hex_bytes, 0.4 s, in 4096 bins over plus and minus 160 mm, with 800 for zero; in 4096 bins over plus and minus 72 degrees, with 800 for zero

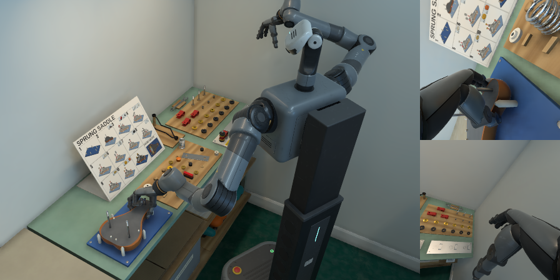R 299 790 1777, 0 100 0, -54 0 84, 96, tips 17 -13 122, 29 106 123, 6 107 125, -18 107 121. L -242 1243 1104, -27 87 -42, 86 3 -51, 55, tips 16 -10 124, 27 -80 125, 6 -83 124, -14 -43 56. Base. Camera 1287, 2 62 79, 100 -3 0

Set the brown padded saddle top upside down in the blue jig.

8008008008008008000008008008008008008008008008008008008008008008008008008004DD7FA8EE80180F75980280076380480081181A800800800
